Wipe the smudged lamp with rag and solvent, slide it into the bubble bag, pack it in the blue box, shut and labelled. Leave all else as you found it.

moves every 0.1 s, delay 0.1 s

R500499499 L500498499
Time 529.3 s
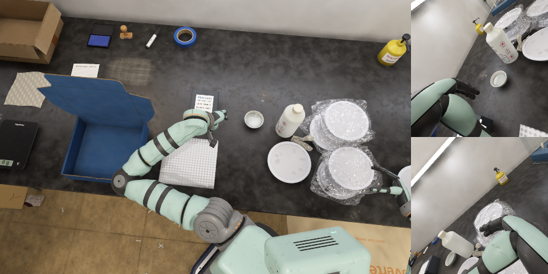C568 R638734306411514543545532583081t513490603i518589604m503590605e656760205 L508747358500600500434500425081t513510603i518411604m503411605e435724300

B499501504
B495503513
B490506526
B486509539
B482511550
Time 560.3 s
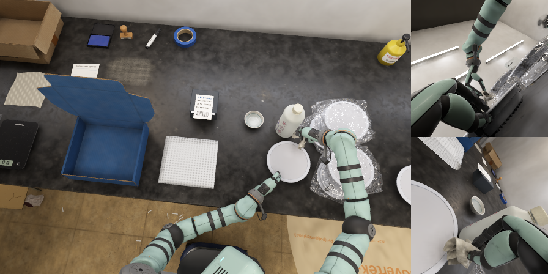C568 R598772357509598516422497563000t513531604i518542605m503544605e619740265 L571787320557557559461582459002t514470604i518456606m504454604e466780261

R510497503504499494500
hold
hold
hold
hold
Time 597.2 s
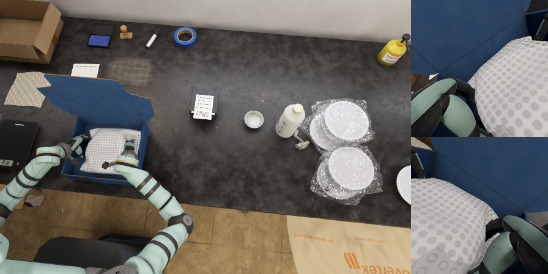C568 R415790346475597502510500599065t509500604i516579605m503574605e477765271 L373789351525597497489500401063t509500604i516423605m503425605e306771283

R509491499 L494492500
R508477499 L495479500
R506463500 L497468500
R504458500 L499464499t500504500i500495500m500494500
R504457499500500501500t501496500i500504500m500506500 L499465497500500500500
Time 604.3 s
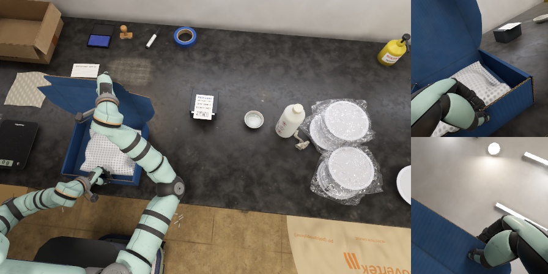C568 R415700376468577555508445583000t514532604i518543605m505542603e471729295 L403778315534594496489500401000t512466604i517457604m502457605e321773285

R500501490519500498500
R500503487520500498500m499495497
R500504485520500498500
R499506485520500499500
R499508485520500499500m501496498 Li499517491m502513493
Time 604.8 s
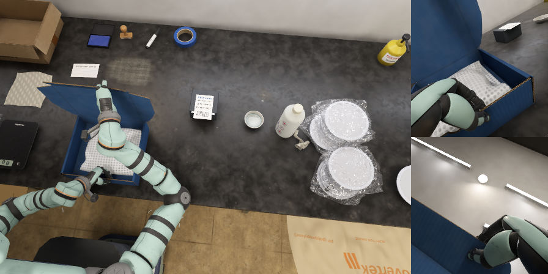C568 R415701371471554579505418557000t514531604i518543605m503541603e475742289 L403778315534594496489500401000t512466604i517457604m502457605e321773285

R499511485519500498500
R499513486519500498500
R499515489517500498500
R500515492513500499500
R500511497507500499500t503528484i498477487m500494496
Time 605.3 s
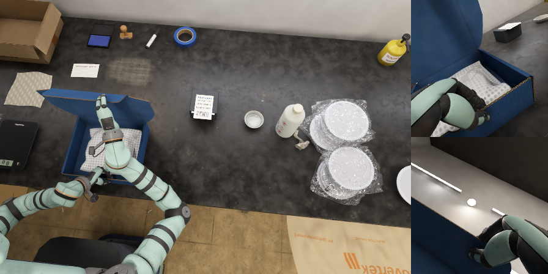C568 R414705363472525593502404527000t514533604i518544605m504543604e474759278 L403779315534594496490500401000t513466604i518457605m505456606e321773285

hold
Lm499514491
Rt503526485m501492496
R501503502t502520490i499481491m501494497
R501505502t500507497i500493497m501498499
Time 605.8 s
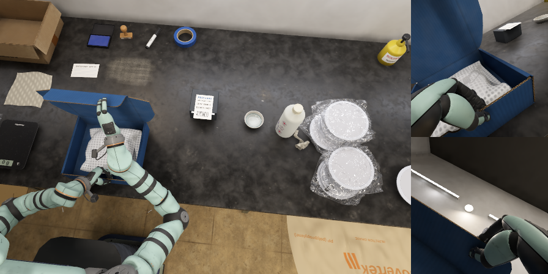C568 R414707362473519594501402521000t513535603i517544605m502544604e472763275 L403779315534594496490500401000t513466604i518457605m504456606e321773285

R501509501t500499500i500501500m500501500e499504497
R501517498t500499500m500501500e499510491
R501525496t500497500i499500499m500500499e496515485
R501524497t500496500i500500499m500500499e494515485
R501520500t500494500i500505499m500504499e494512489
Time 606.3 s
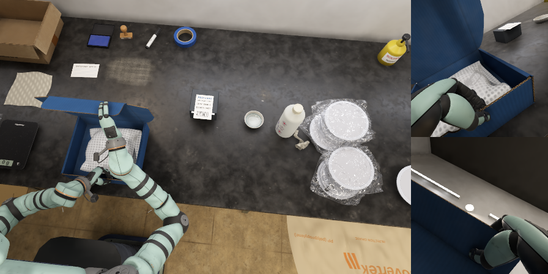C568 R414713360473520594501402521002t513533603i517548606m502547605e472767271 L403779315534594496489500401000t513466604i518457604m504457605e321773285

R502522505t500491501i500507498m501506499e493512491
R502524509t500492501m501503498e491511492
R502523512i500496497m502497498e491509493
R502521512i500489497m502489497e491507495
R502517510i500482497m502484497e494505497
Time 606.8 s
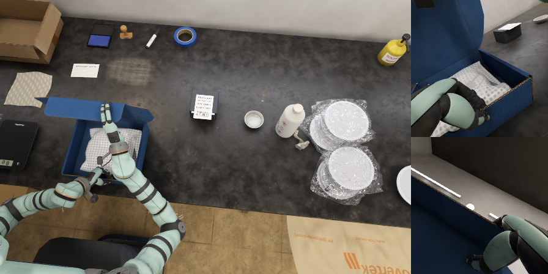C568 R414721360473518595501402519036t513524604i518572606m503572606e469772267 L403778315534594497490500401000t513466604i518457605m504456605e320773285

Ri499477497m501476496e497502499
Ri499475497m500473496
Ri499473496m500470495
Ri499471494m500468493
Ri498471493m500466491
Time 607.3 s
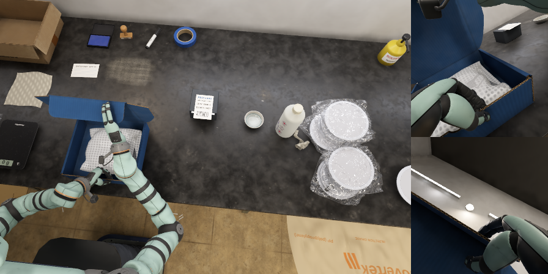C568 R414722361473517595501402518037t513522604i519568606m504574607e467773266 L403778315534594497490500401000t513466604i518457605m504456605e320772285

R500512508i497472492m499465490
Rm499480491
Ri500507504m500500501
R502499498t500498500i501517506m499514506 Lt503476488i498513493m500512493
R502496493t500492500i501522505m499520507 Lt501490497i499505498m500505498
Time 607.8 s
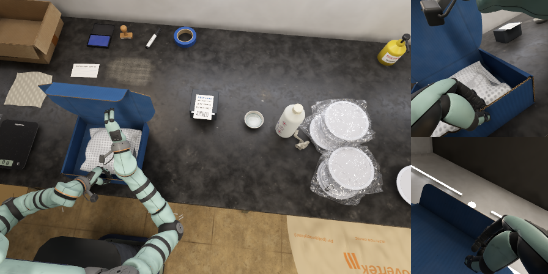C568 R414725363473520594501402521005t513523604i516541600m503539597e467774266 L403778315534594496489500401000t513466604i518457604m504457605e321773285

R500492487i501515502m500516504 L501498500t500501500i499500500m500499500
R498487479m501512502 L500497500i499499500
R499483473 L500495500501501500500t500501500i500498500m500498500
R512487479496497496500e535481500 L496483501505505502500t500501499i500498499m500498499
R526495489490494491500e558462500 L490470503509510503500t500504500i500495500m500494500
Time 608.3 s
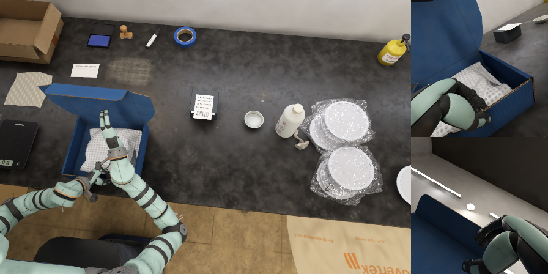C568 R413720353473520594501402521035t513515604i518563605m503562605e471773264 L403777315534594497489501401002t513469604i519455605m504455606e321772285

R533499493487494489500e563450495 L485471507511512504500t500511500i500489501m500489500
R533498494487494489500e558443490 L481479512512513504500t500515500i500484501m500484500
R531499496487493488500e551437486 L478485515512513504500
R531500497488493488500e543434482 L476488517512513504500m499493500
R530502499491493489500e532440480 L476488518512513504500i499497500
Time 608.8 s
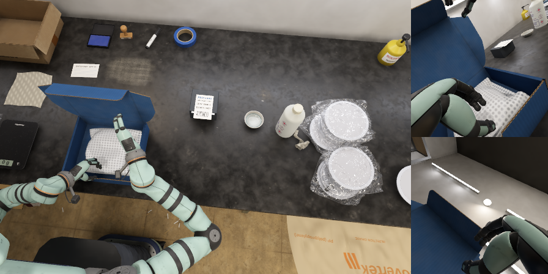C568 R429719348469545584478411540037t513515604i518563605m504564605e503745260 L393764320528595510466519408031t513482604i518440605m504439605e308764292

R527503501496491489500 L476488518512512504500
R525503503501489489500 L476488518512512504500
R523504505504488489500 L476489518512513504500
R522505506506487489500 L476489518512513503500
R521506507506487489500 L476489518512513503500
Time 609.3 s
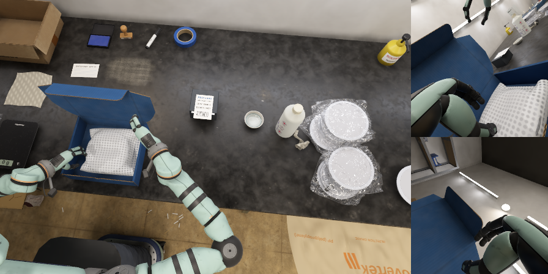C568 R443721349466556576452420537037t513515604i518563605m504564605e514720250 L379758330525593526443536426036t513485604i517437605m503437605e288754290

R520506507506487489500 L476489518511513504500
R520506507506487490500 L476489518512513504500
R520506508506487490500 L476489517512513504500
R518505509506487489500 L476488517512513504500
R514505510505487489500 L476488518512513503500
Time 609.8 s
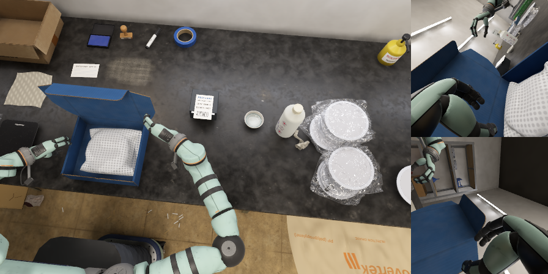C568 R453724352460554574432428515037t513515604i518563605m504564605e514712252 L366752339527588539426545450036t513485604i517437605m503437605e271741283

R511505511506487489500 L476489518512513503500
R508503511508489489500 L476489518512513504500e486474491
R506502510509490489500 L475488519512512504500e491485492
R505502509510490489500 L475488519513512504500
R503502510510491489500 L476488518513513504500
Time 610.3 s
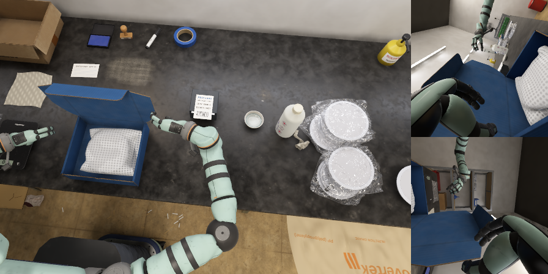C568 R459727358454553571417447485037t513515604i518563605m504564605e510712262 L350745351532579552413547483036t513485604i517437605m503437605e262727278

R501502511510491489500 L477489518512514504500
R500501512510490490500 L478488518513514504500
R500501512510490490500 L481488519513513504500
R499501512511491489500 L486489520512512504500
R499501512511491489500 L492490519512512504500
